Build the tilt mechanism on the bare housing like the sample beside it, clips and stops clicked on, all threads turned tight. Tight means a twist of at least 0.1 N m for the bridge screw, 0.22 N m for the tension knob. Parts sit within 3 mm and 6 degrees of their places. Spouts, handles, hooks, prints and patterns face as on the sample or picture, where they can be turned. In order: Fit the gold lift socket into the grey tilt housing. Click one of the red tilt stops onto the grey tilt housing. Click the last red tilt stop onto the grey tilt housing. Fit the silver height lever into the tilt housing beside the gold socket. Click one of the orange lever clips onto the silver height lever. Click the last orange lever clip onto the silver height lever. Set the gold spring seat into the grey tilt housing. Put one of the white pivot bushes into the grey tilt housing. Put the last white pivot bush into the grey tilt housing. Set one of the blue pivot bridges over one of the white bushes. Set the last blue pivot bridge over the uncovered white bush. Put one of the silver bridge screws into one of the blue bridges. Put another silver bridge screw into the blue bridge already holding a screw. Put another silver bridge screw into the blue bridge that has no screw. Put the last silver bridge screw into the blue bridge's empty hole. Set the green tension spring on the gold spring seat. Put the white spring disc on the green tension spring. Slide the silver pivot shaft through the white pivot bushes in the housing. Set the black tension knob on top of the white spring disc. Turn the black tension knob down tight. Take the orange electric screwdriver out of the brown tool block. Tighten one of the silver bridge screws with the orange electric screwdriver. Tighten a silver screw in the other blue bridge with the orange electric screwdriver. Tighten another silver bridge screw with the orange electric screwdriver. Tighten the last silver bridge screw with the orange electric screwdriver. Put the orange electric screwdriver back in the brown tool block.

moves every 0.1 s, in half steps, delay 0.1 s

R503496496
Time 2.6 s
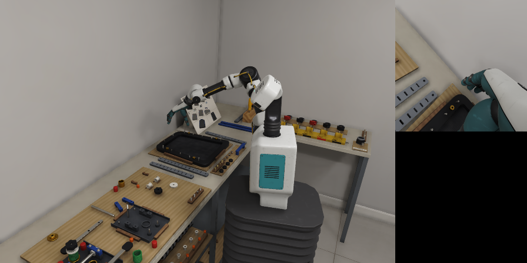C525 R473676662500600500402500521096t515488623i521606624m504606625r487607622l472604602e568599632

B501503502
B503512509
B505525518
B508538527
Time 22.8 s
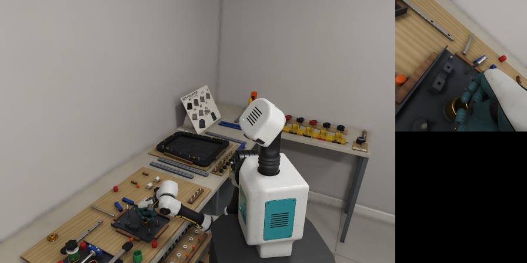C525 R446733515496600501412496548002t517535603i518561604m506543574r490540566l478539560e536728501

Rt502512496i502487497m500500497r500500497l501501497
Rt502507500i501493501m500500497r500500497l501501497
Rt501503502i500497503m500500497
Rt500500503i499499504m500500497r500500497l500500498
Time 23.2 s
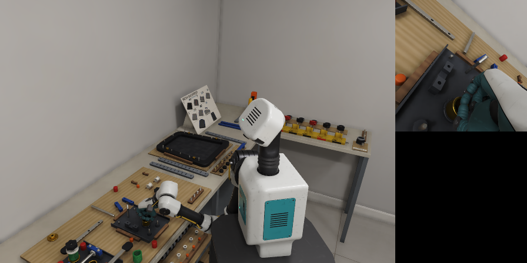C525 R446734515497600500412497548000t518542600i520554601m506543570r490540563l479539556e536728501

R505536497t500498503i499501504r500500499l500500499
R505528497t499492505i498507505m500500502r500500502l500500502
R503514496t499483506i497515506m500500505r500499503l501498503
R500494498t499482506i497517506r500500505l500499505
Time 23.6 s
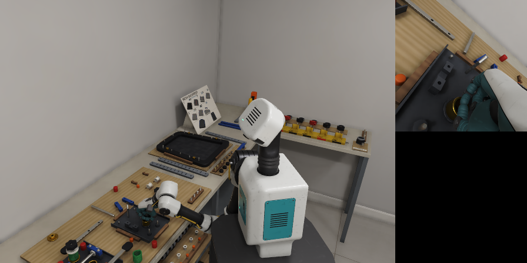C525 R446734515497600500412497548000t518542600i520554601m506543568r490540561l479540554e536728501

R498482498t499481507i497519506m500500505
R498474500t499479507i497520506m500500502r500500502
R496472501t499489503i498512503m500500502r500500501
R495470503t500499499i499500500
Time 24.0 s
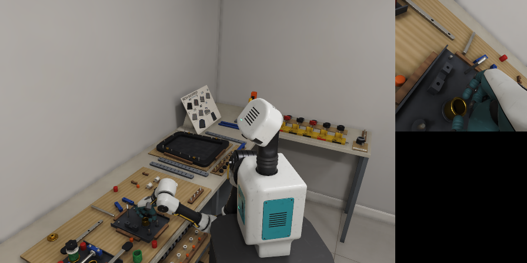C525 R446731515500600500412500547021t517522607i517573608m506543574r490540565l479539559e533728501

R482468519t500504498i500496499
R465470544t500504499i501495499
R446478571
R432490589i500499500
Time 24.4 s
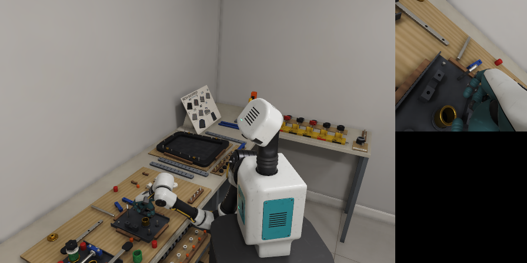C525 R442726519500600500412500547022t517521606i517573608m506543574r490540566l479539559e528726508

R427498594
R427502594
R427504592
R425506594
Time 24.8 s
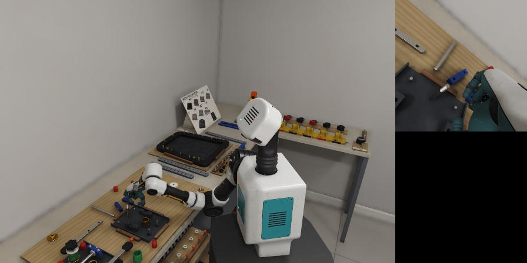C525 R430726535500600500412500547020t516523607i517572608m506543574r490540566l479539559e520717531

R425506595
R425506595
R427506594
R425506594
